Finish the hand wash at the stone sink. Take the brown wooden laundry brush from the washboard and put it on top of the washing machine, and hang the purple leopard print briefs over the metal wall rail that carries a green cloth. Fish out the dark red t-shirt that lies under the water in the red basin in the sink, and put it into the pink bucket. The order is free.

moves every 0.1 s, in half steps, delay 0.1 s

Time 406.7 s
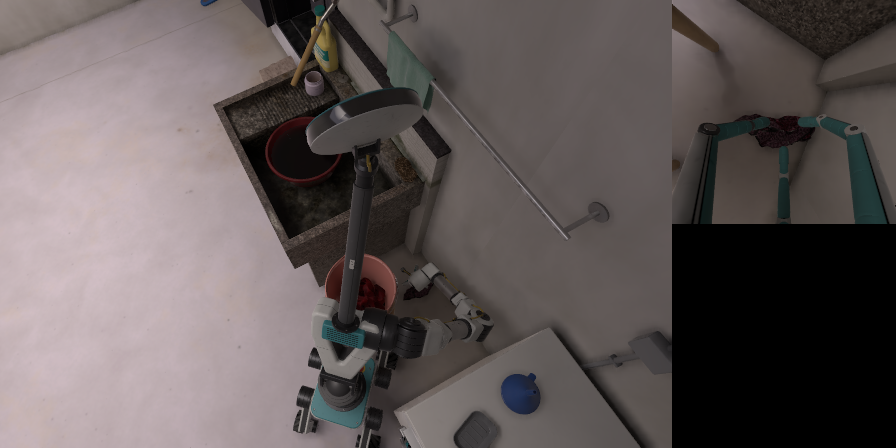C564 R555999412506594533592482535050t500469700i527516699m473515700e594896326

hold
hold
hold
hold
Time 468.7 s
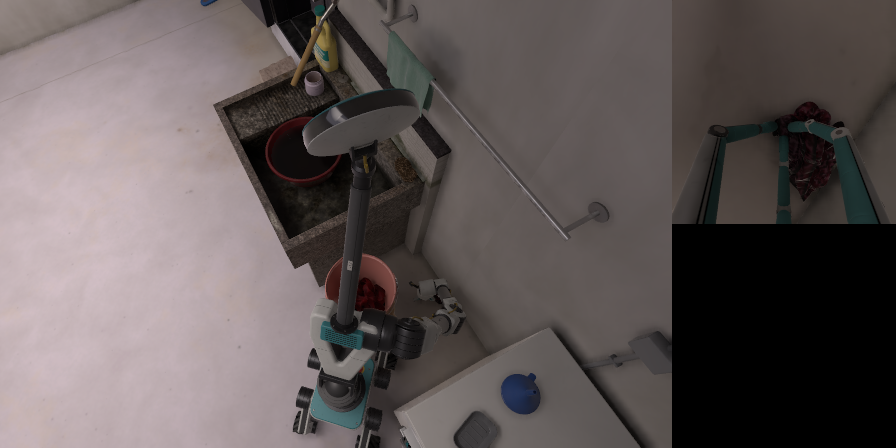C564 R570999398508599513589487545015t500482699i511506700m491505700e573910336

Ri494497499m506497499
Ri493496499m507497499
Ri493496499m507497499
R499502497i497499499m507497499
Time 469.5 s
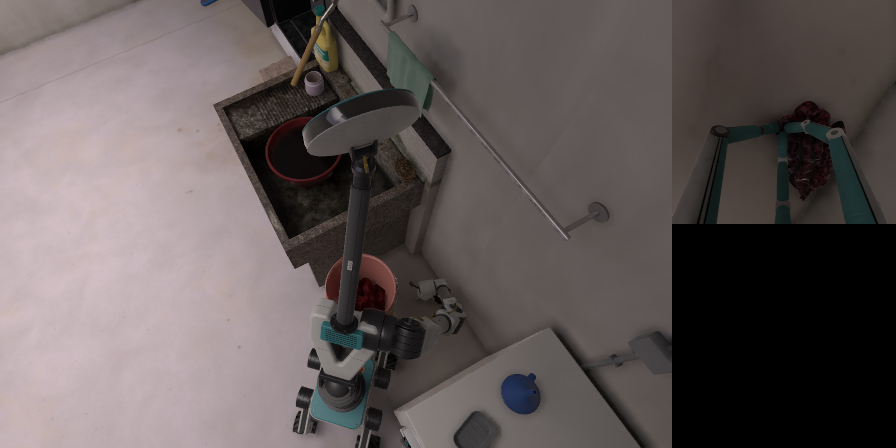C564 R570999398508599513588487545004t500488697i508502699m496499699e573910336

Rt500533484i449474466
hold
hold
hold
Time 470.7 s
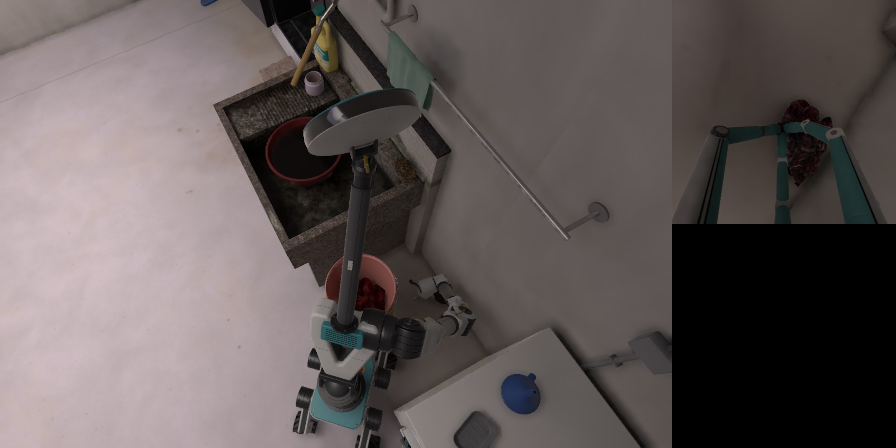C564 R569999399508598515589486544003t500489696i508501699m496499699e585903331

R468400532515506502500
R466400535517506504500
R462400537518506502500
R464402538518508502500
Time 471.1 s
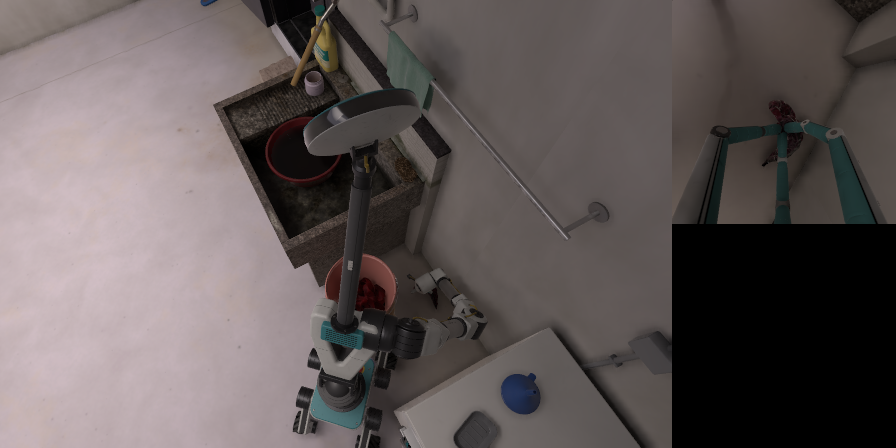C564 R564999405507597524590483540003t500489696i508501699m496499699e592897327

R463404536517508504500
R468416532517506504500
R474430526512504503500
R482454517509502501500
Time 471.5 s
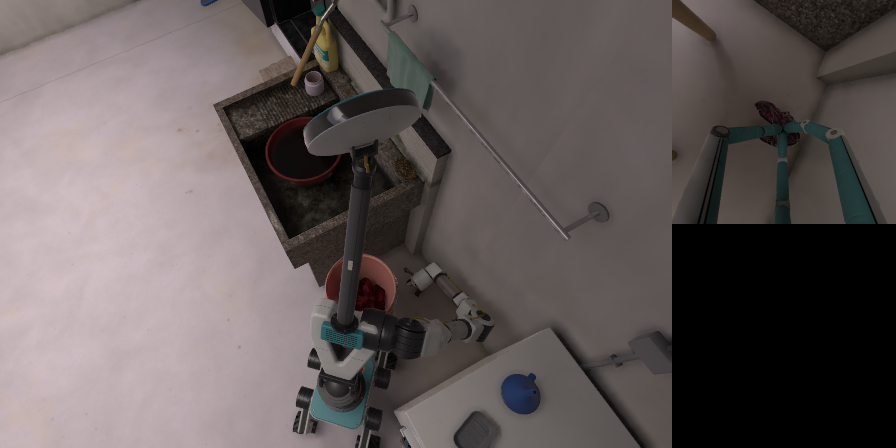C564 R558999412507594533592481534003t500489696i508501699m496499699e595894325

R492476509504502500500
hold
hold
hold
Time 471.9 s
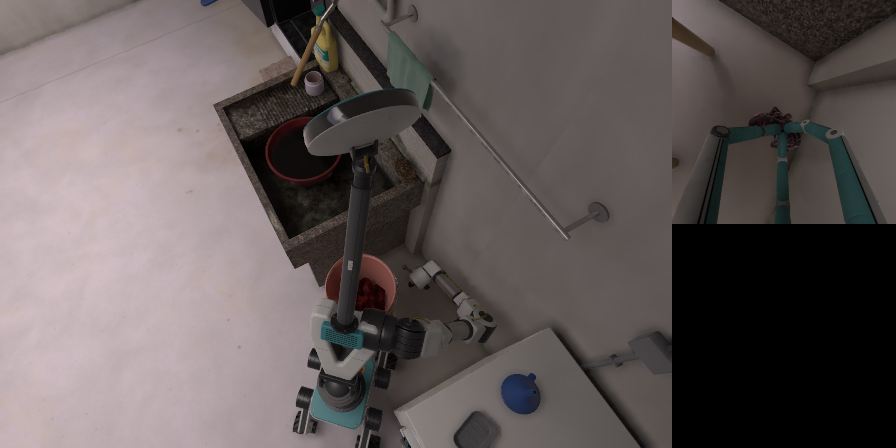C564 R557999413507593535593481533003t500489696i508501699m496499699e596893325

R498496499
hold
hold
hold
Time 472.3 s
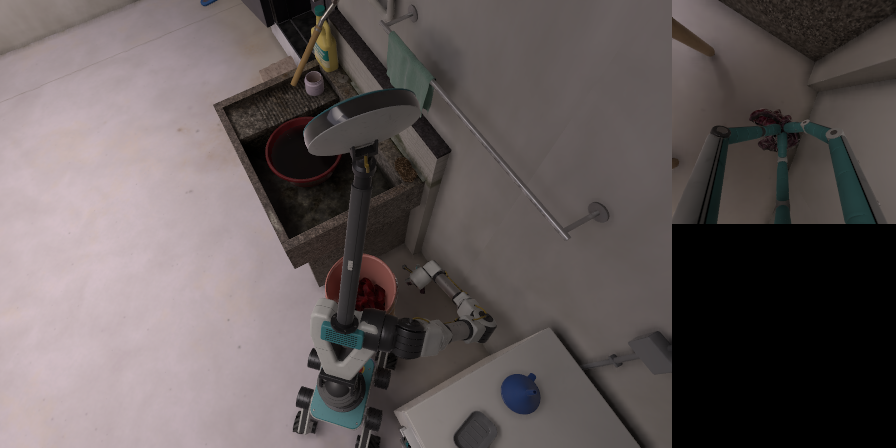C564 R556999413507593535593481533003t500489696i508501699m496499699e596893325

hold
R499490502
R501482503e494490498
R500470504e490480496
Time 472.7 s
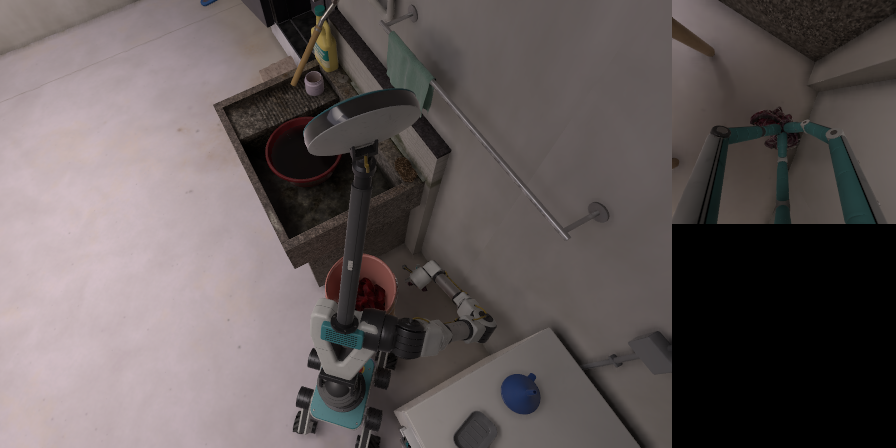C564 R556999414507593535593481533003t500489696i508501699m496499699e596893325

R501460503503500499500e487470494
R499454502e487462494
R500450500e485454493
R499440502e484448495
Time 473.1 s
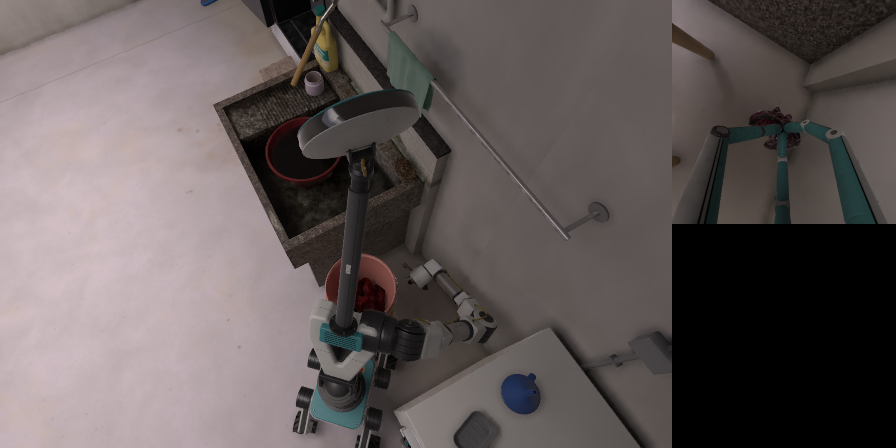C564 R557999414507593536592480533003t500489696i508501699m496499699e594887323

R499432502e485442493
R499428502e487440494
R499430502e487440494
R500436500e484442495
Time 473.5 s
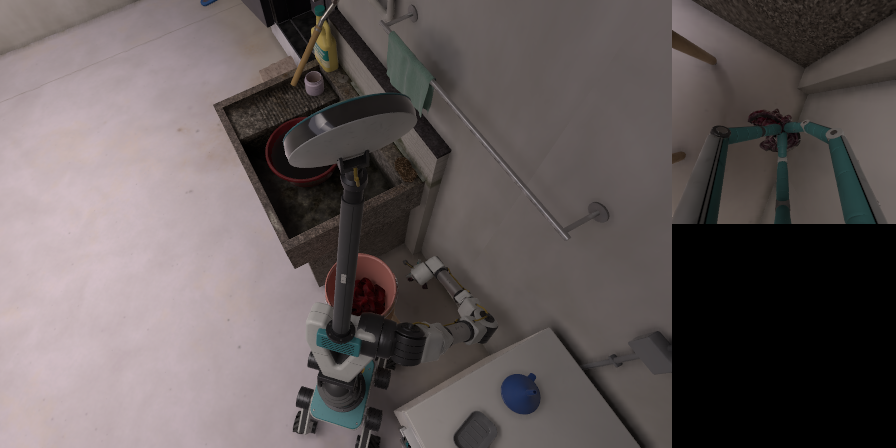C564 R557991415507593536593480533003t500489696i508501699m496499699e592877322

R499442497501500498500e483444494
R498444499e482444495
R498442499e482444495
R498440499e482442495
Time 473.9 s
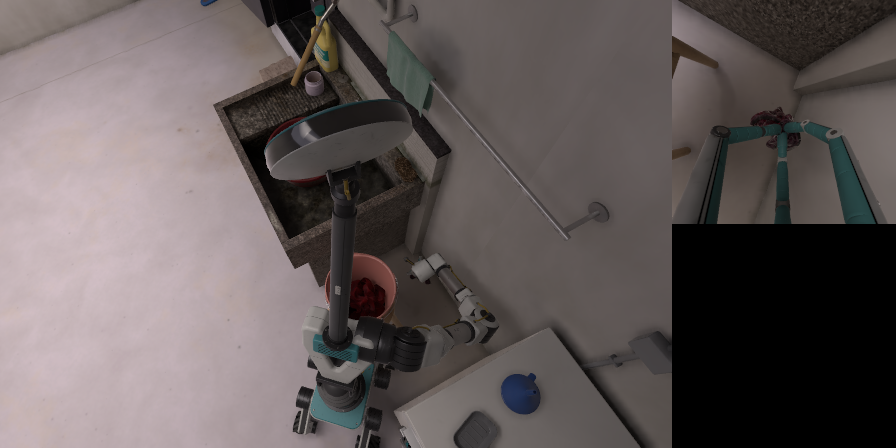C564 R557981415507593537592480532003t500489696i508502699m496499699e590867321

R499440497e482440495
R498442499e481440497
R498440499e481440497
R498440499e482440495
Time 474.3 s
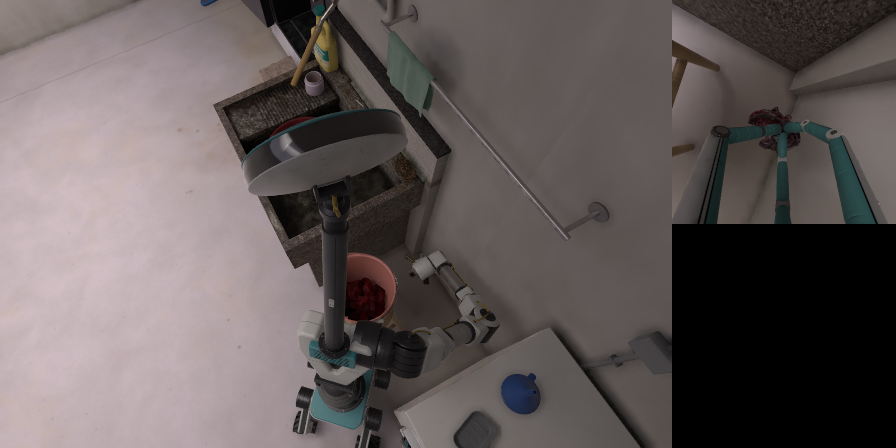C564 R557972415507593537592480532003t500489696i508502699m496499699e587857320

R498440499e482442495
R498442499e482442495
R497444498e481444497
R499442497e483442496
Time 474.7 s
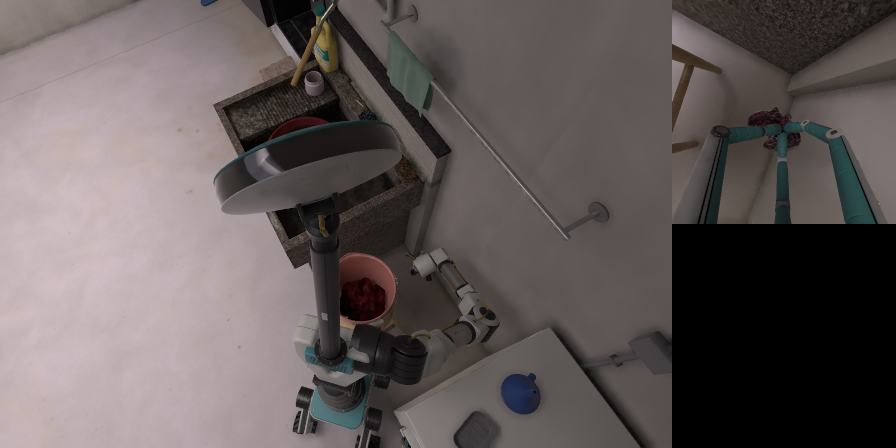C564 R557963415507593537592480532003t500489696i508502699m496499699e584848319

R498442496e483444496
R499444497e483444496
R497444498e482444498
R498446499e482444498
